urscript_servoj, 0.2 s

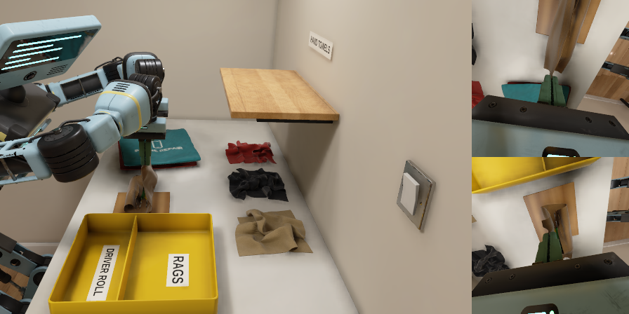R joints 142 24 -84 91 106 -101 -20, 515 -86 161, -2 1 -100, -100 0 2, 2. L joints 141 22 -83 90 105 -104 -19, 516 81 170, 0 1 -100, -100 0 0, 2. Torso joints 273. Base. Camera 627 -1196 661, 12 91 -40, 99 -10 5
servoj([2.4705, 0.4137, -1.4738, 1.5962, 1.8580, -1.7709, -0.3437]) # right
rq_move(251) # right
servoj([2.4689, 0.3884, -1.4465, 1.5761, 1.8406, -1.8085, -0.3382]) # left
rq_move(251) # left
set_torso([0.273])
set_base([0.000, 0.000, 0.0000])

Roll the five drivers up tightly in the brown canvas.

servoj([2.4740, 0.4321, -1.4666, 1.6585, 1.8721, -1.7662, -0.2978]) # right
rq_move(245) # right
servoj([2.4867, 0.4104, -1.4575, 1.6442, 1.8691, -1.7911, -0.2921]) # left
rq_move(243) # left
set_base([0.000, 0.000, 0.0001])
